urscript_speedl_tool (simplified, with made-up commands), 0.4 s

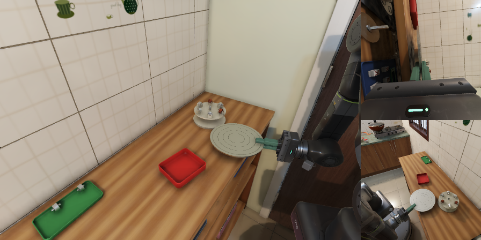R 280 487 552, -95 1 30, 0 -100 0, 5. Base. Camera 520, -2 57 82, 100 3 0

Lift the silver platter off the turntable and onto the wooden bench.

speedl(in_tool([0.002, -0.023, -0.001, 0.01, 0.02, -0.01]), a=5)
rq_move(214)
set_base([0.000, 0.000, 0.000])
